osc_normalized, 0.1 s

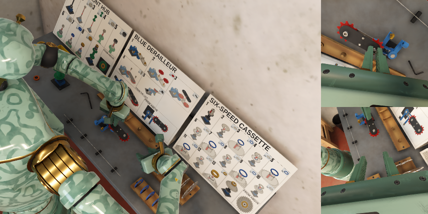R 367 -236 170, 15 69 -71, 98 -21 1, 38. L 406 -18 81, 0 1 -100, -31 95 0, 9. Base. Camera -140 -610 1314, 49 34 -80, 71 -69 14

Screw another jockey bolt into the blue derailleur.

[0.000, 0.000, 0.000, 0.000, 0.000, 0.000, 0.30, -0.005, 0.002, 0.001, 0.000, 0.000, 0.000, 1.00, 0.000, 0.000, 0.000]
